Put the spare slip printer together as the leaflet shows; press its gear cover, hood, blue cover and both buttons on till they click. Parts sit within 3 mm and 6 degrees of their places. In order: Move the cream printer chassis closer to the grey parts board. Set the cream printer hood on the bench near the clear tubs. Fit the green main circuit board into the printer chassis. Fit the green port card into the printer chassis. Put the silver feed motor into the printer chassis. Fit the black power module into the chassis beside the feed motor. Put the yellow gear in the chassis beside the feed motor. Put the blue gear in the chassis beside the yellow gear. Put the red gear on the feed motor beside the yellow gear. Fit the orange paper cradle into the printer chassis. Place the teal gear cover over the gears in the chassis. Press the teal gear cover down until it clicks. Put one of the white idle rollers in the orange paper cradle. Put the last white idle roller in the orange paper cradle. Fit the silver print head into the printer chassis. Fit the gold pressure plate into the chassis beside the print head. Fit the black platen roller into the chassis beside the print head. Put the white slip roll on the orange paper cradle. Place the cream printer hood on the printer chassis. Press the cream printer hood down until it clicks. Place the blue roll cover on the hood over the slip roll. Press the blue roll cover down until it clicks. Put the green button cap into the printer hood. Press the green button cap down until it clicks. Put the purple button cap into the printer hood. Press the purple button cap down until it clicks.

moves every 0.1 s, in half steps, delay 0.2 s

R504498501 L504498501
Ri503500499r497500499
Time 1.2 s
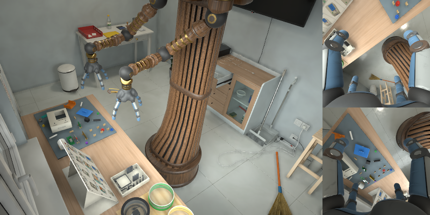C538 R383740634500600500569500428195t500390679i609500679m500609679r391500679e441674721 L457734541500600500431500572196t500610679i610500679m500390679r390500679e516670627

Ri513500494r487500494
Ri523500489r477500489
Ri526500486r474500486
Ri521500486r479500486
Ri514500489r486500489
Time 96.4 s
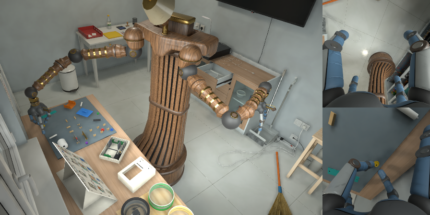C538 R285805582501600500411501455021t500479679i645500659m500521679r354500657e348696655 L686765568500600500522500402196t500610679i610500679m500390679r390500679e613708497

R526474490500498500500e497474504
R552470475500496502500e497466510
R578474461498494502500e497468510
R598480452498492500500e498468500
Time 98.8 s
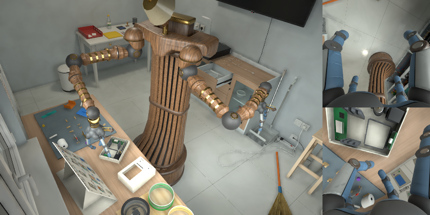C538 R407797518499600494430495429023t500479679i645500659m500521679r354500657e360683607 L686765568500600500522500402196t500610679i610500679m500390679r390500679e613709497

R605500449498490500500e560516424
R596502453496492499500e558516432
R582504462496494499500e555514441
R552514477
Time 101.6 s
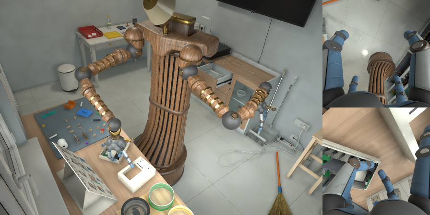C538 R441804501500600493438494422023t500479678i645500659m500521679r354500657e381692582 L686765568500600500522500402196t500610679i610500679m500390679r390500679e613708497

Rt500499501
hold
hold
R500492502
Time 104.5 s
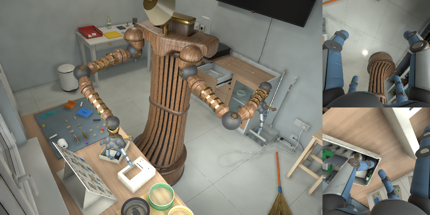C538 R438800502500600493439494421024t500478679i645500659m500521679r354500657e379690583 L686765568500600500522500402196t500610679i610500679m500390679r390500679e613708497

R498490512488432502500e481490519
R498496514486426500500e474500528
R498496512486424498500m500501500e473498530
R496498512486426496500e473504532
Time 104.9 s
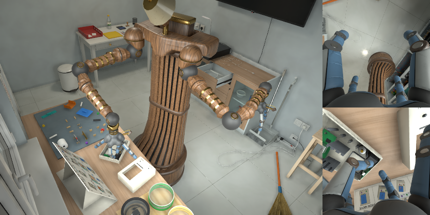C538 R438798503502599486475487404031t500475679i645500659m500525679r354500657e375686587 L686765568499600500522500402196t500610679i610500679m500390679r390500679e613709497

R496496512487428494500e475512533
R498498512489432492500e477518531
R497498510489434492500e482526528
R497502510491436491500e487534522
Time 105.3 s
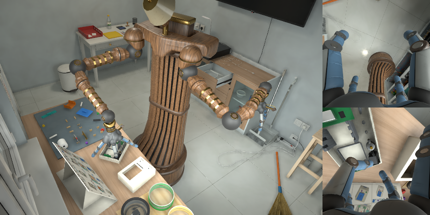C538 R439797506517597481537476410032t500474679i645500659m500526679r354500657e368687596 L686765568500600500522500402196t500610679i610500679m500390679r390500679e613708497

R499500508493440491500e491540519
R499502508493442491500e497572518
R499502508496440489500e504572511
R497506508497440490500e512552498
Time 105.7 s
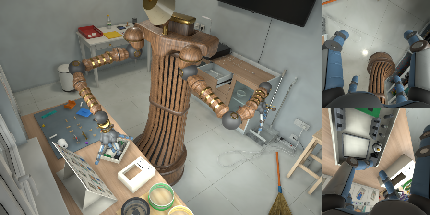C538 R439797507530594485569468435032t500474679i645500659m500526679r354500657e366693600 L686765568499600500522500402196t500610679i610500679m500390679r390500679e613709497

R499512506497456492500e516534488
R501518506499476496500
R499512504
R500504502500498500500
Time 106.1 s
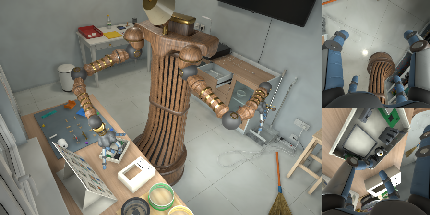C538 R439799509541591498586460469032t500474679i645500659m500526679r354500657e367705601 L686765568500600500522500402196t500610679i610500679m500390679r390500679e613708497

R500498502
hold
hold
hold
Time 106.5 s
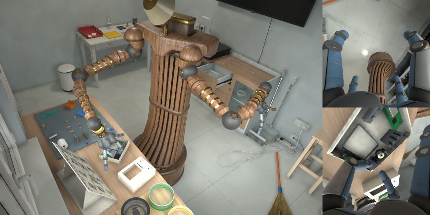C538 R439801509542591499587460473032t500474679i645500659m500526679r354500657e368707601 L686765568500600500522500402196t500610679i610500679m500390679r390500679e613708497

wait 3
R502514502
R502530500
R500530502
R500520502
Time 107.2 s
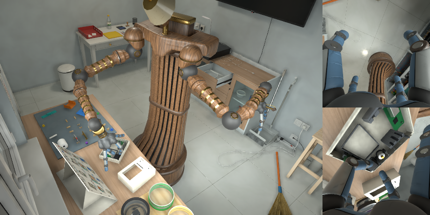C538 R439804509541591499587460473032t500474679i645500659m500526679r354500657e369709600 L686765568500600500522500402196t500610679i610500679m500390679r390500679e613708497

R499510504
hold
hold
Rt500502500m500497500
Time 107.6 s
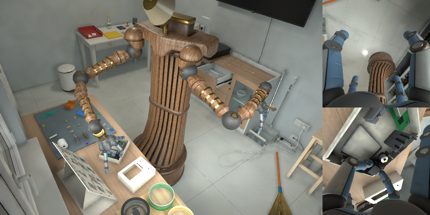C538 R439807509541591499587460473032t500474679i645500659m500526679r354500657e369711600 L686765568500600500522500402196t500610679i610500679m500390679r390500679e613708497

Rt500504500m500495500
Rt500505500m500495500
Rt500505500m500500499
Rt500501499m500495497r501500501
Rt500503497i498500502m500490495r504500504
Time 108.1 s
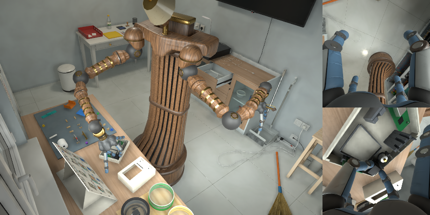C538 R439807509541591499587460473027t500478679i645500659m500524680r354500657e369711600 L686765568500600500522500402196t500610679i610500679m500390679r390500679e613708497

Rt500504496i493500506m500487494r507500506
Ri490500508r508500507
Rt500504498i490500508r510500508
Ri492500506r508500505
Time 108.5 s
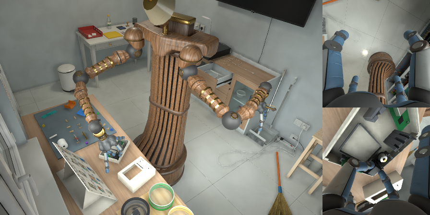C538 R439807509542591499587460473023t500480677i641500662m500522678r360500663e369711600 L686765568500600500522500402196t500610679i610500679m500390679r390500679e613708497

Ri493500505r506500504
R500498502i496500503r504500503
R500496502m500491496r507500504
Rr505500503
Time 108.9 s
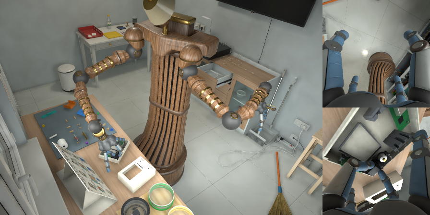C538 R439807509542591499587460472023t500479677i631500670m500522678r369500670e369711600 L686765568500600500522500402196t500610679i610500679m500390679r390500679e613708497

hold
Rt500505498i499500500r503500502
hold
hold
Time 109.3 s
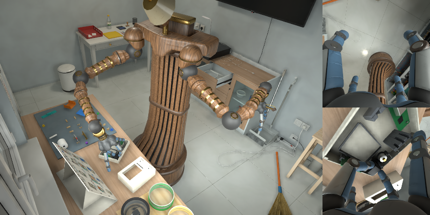C538 R439807509541591499587460472023t500479677i630500671m500521678r375500673e369711600 L686765568500600500522500402196t500610679i610500679m500390679r390500679e613708497

R498496502498498500500i503500498m501492496r500500499
R497496504498496500500
R497498504t500506497r501500500
R495498503500498500500r505500502
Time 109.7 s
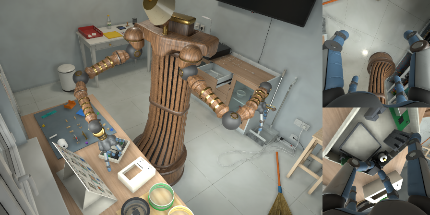C538 R439806509541591499588460474022t500479678i624500674m500521678r378500675e369711600 L686765568500600500522500402196t500610679i610500679m500390679r390500679e613708497

R495500503
R500502502500498500500r505500502e505496491
hold
hold
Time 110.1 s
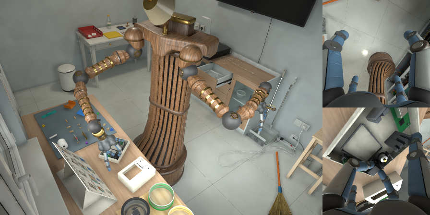C538 R438807509542591500588460475022t500479678i625500674m501521678r382500676e369711601 L686765568500600500522500402196t500610679i610500679m500390679r390500679e613708497

hold
hold
R500498502501500504500
R502498502501500508500
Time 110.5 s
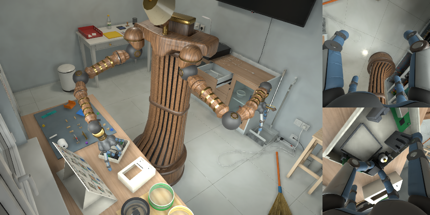C538 R438807509541591500588460475022t500479678i625500673m501521678r383500676e369710600 L686765568500600500522500402196t500610679i610500679m500390679r390500679e613708497

R502498502501500508500
R502498502503500508500m499493497r501500501
hold
hold
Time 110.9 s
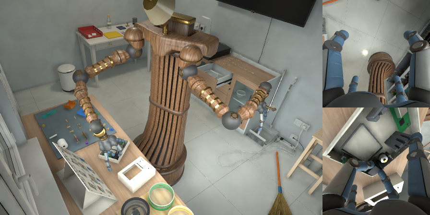C538 R438807509537593501590465475022t500479678i625500673m501521678r383500676e370708598 L686765568500600500522500402196t500610679i610500679m500390679r390500679e613708497

R500500502
hold
hold
hold
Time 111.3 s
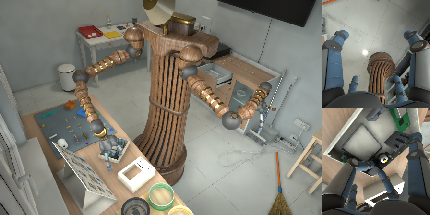C538 R438807509535594502591466474022t500479678i625500673m500520678r384500677e371707597 L686765568500600500522500402196t500610679i610500679m500390679r390500679e613708497

R502502502t500505497i503500498m499495498
Rt500502499i501500499m500498499
Rt500499500i501500500m500501500
Rt500499500m500502500
Rt500499500i502500499m500503501
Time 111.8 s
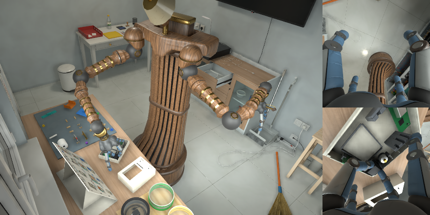C538 R439807509535594502591466474023t500478678i624500674m500520678r384500677e371707597 L686765568500600500522500402196t500610679i610500679m500390679r390500679e613708497

hold
Rt500499500i501500500m500503501r498500499
Ri501500499m499504501
R500498502t500500499
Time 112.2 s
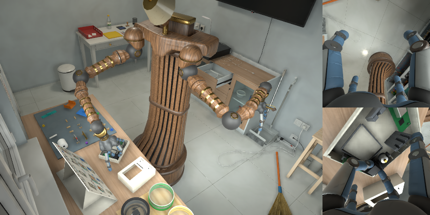C538 R439807509535594502591466474025t500476678i626500673m501521677r384500677e371707597 L686765568500600500522500402196t500610679i610500679m500390679r390500679e613708497

R500492502m499504501
R500484502t500501500
R499480504t500500501i509500495m500501501r493500496
R499482504t500499501i515500490r483500490
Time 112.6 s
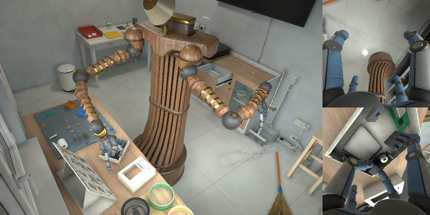C538 R439806509535594502591467474029t500476678i622500676m500525678r383500677e371706597 L686765568500600500522500402196t500610679i610500679m500390679r390500679e613708497

R500488502t500498501i519500486r481500489
Ri514500490r481500488
Ri508500494r488500491
Ri505500496m500501500r493500494
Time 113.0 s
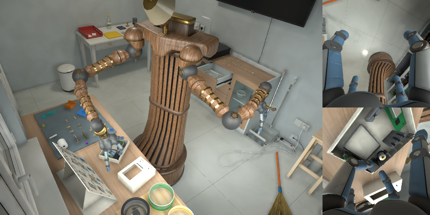C538 R439803509535594502591467474030t500475679i634500667m500525679r365500666e370705597 L686765568500600500522500402196t500610679i610500679m500390679r390500679e613708497

R499500504500500502500i506500495r496500496
R495498503503500510500i505500495r497500497
R493496503506500517500i505500496r496500496e517466468
R492496503505500521500i504500496r497500497
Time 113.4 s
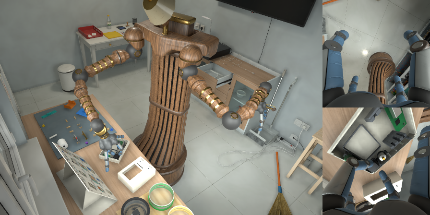C538 R438804509534594502591468474031t500475679i642500661m500526679r358500661e370705597 L686765568500600500522500402196t500610679i610500679m500390679r390500679e613708497

R493498503505500523500r495500496
R495502503504500517500
R495506503503500510500
R497508504i505500496
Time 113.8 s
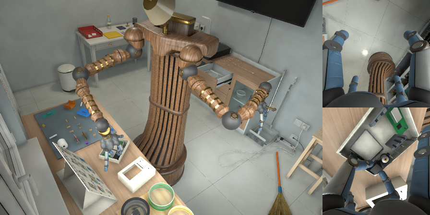C538 R436804509518598507595485473032t500475679i643500660m500526679r357500660e374697589 L686765568500600500522500402196t500610679i610500679m500390679r390500679e613708497

R502506502m500499500
R502508502i503500497
R500508502
R500504502i499500501m500496499
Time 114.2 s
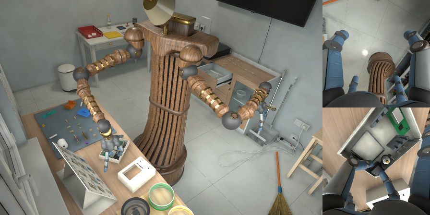C538 R436805509516598507595487473034t500475679i647500657m500529680r356500659e376698588 L686765568500600500522500402196t500610679i610500679m500390679r390500679e613708497

R497498504m500496499
hold
hold
Rm500495498
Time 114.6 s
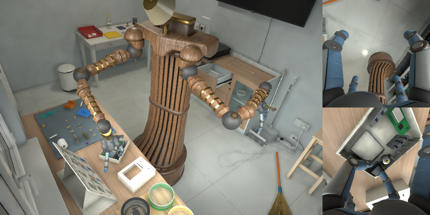C538 R436805509516598507595486473034t500475679i646500658m500528680r356500659e375698588 L686765568500600500522500402196t500610679i610500679m500390679r390500679e613708497

hold
Rm500494498
R498496502m500494497
R498484502m500493497
R491474509500504502500
R477468521500516502500
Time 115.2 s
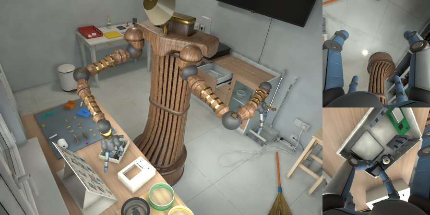C538 R436805509516598507595486473033t500475679i646500658m500527680r356500659e375698588 L686765568500600500522500402196t500610679i610500679m500390679r390500679e613708497

R454470540500530502500t500505500m500497501r498500498e461474543
R429478560499548504500t500503499i499500501m500499500r499500499e446468567
R410486574499560506500t500501500i500500499m500501501r498500498e439472586
R404490579499566506500t500501499i500500499m500499500r498500498e442476595
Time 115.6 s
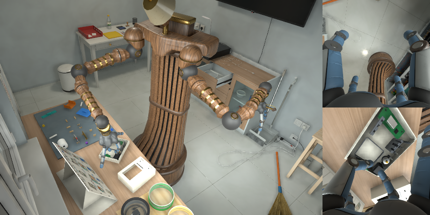C538 R431799513515599505591488461026t500476679i646500658m500521678r356500659e370693594 L686765568499600500522500402196t500610679i610500679m500390679r390500679e613708497

R402494577501566504500t500505498i497500502m500495498r500500499e450472592
R400498574501566504500t500500501i501500499m500501500r498500498
R400498572503566507500t500502500i500500501m500497499r498500498
R399498570503568507500t500499501i502500499m500502502r495500495e472480583
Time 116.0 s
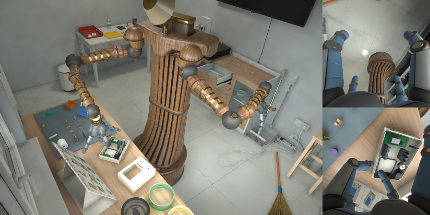C538 R410797530511599498562491422021t500479678i645500658m500520678r357500661e356686616 L686765568500600500522500402196t500610679i610500679m500390679r390500679e613708498

R395498568505568505500t500502499i500500501m500499500r496500496e479482576
R393498565505566505500t500499500i500500499m500502501r495500496e481488572
R392500561505566505500i500500499e486488567 Le494496497
R391500557505566505500t500499501i501500499e491488559
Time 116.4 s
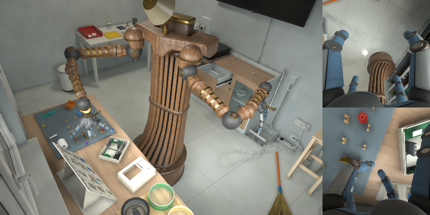C538 R387797545505600496514495401020t500480678i646500658m500519678r359500662e349682636 L686765568499600500522500402196t500610679i610500679m500390679r390500679e613708497

R389498555506562503500r496500496e492494553
R386496550506556503500e495492546
R384498548504544503500e496498538
R386502546502522500500r496500496e498508540 Le498506500
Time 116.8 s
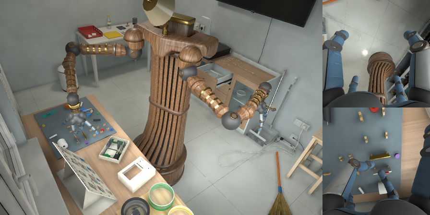C538 R362797558501600498464499407022t500479679i646500657m500520678r356500659e347679652 L686765568499600500522500402196t500610679i610500679m500390679r390500679e613709497

R382498543e499504534
R381500541
R380494535
R382500535e499520504
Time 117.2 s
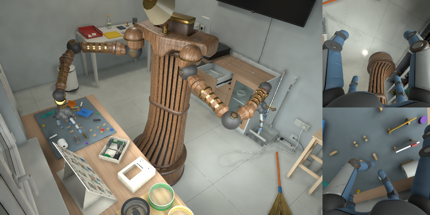C538 R336797568501600500446501416022t500479679i646500658m500520678r357500660e347680661 L686766568499600500522500402196t500610679i610500679m500390679r390500679e613709497

R382504533e501518494
R380506531e500530484
R385510530e501536476
R397518525e503540466
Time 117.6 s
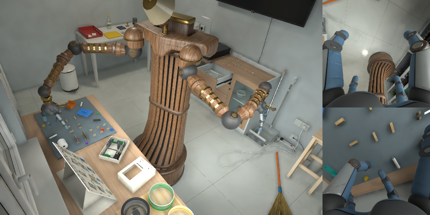C538 R309797576501600500446501416022t500479679i646500658m500520678r357500660e347684664 L686765568499600500522500402196t500610679i610500679m500390679r390500679e613708497

R420522519e504538462
R456528512501500504500e504530470
R483526506e503520480
hold
